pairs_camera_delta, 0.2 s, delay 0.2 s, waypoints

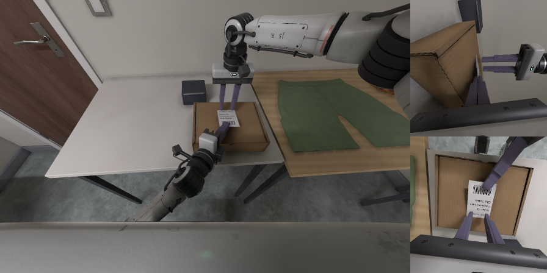R 90 -123 562, 1 58 81, -100 1 0, 34. L 78 -40 516, 46 -59 66, -1 -75 -66, 0. Base. Head 0 54. Camera 488, 0 -58 -81

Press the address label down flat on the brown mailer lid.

R: position x=+0 y=+5 z=+10 rotation rx=+0.9 ry=-0.2 rz=-0.1 | L: position x=+0 y=+0 z=+0 rotation rx=-0.1 ry=-0.3 rz=-0.4 grip=+1 | base forward=+0 left=+0 turn_left=+0.0 | head pan=-0.1 tilt=-0.1
